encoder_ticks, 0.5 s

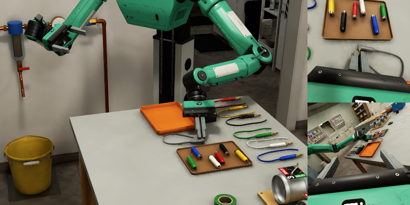R joints 35 21 -25 97 -71 70 -37, 582 -23 1129, -8 99 -7, 93 5 -35, 110. L joints 14 53 -17 96 -162 70 61, 620 582 909, 52 45 -73, 65 -76 0, 5. Torso joints 719. Camera 2023 1329 1752, -75 -51 -41, -56 83 0
2447,2288,1762,3147,1244,2850,1628,110,2207,2656,1857,3144,199,2849,2746,5,719

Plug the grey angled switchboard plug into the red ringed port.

2485,2270,1751,3117,1227,2869,1557,97,2234,2689,1872,3200,288,2878,2689,0,719
